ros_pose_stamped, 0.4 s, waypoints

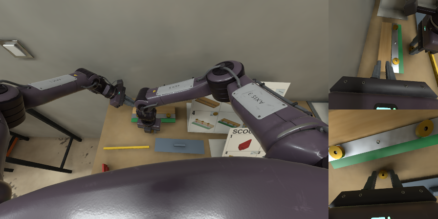R 414 23 854, 0 0 -100, -30 -95 0, 38. L 560 105 920, -9 -64 -77, -99 14 1, 13. Base. Head -8 60. Camera 124 -8 1583, 49 -7 -87, -14 -99 0
right_pose: {position: {x: 0.4136, y: 0.0228, z: 0.8544}, orientation: {x: 0.989, y: -0.151, z: -0.002, w: 0.002}}
right_gripper: {position: 0.0381}
left_pose: {position: {x: 0.5596, y: 0.1050, z: 0.9199}, orientation: {x: 0.616, y: -0.709, z: 0.223, w: 0.261}}
left_gripper: {position: 0.0127}
base: {forward: 0.0000, left: 0.0000, turn_left: 0.000}
head: {pan: -0.142, tilt: 1.048}

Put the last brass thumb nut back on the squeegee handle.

right_pose: {position: {x: 0.4134, y: 0.0230, z: 0.8555}, orientation: {x: 0.989, y: -0.150, z: -0.001, w: 0.001}}
right_gripper: {position: 0.0131}
base: {forward: 0.0000, left: 0.0001, turn_left: 0.000}
head: {pan: -0.144, tilt: 1.047}
